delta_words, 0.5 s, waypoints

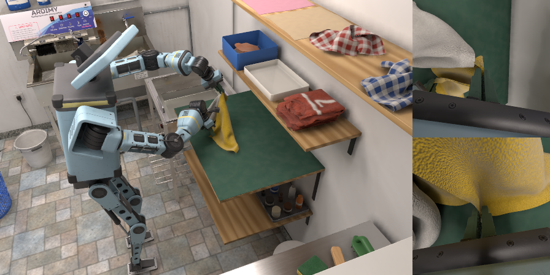R -28 1186 1468, 33 94 8, 49 -10 -86, 5. L 33 982 1581, 51 85 14, 86 -51 -7, 3. Base. Camera 2092, -3 64 77, 100 5 0

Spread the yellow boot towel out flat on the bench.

R right 2 up 2 near 5 close 5 L up 1 tipaway 0 close 3 B500500500
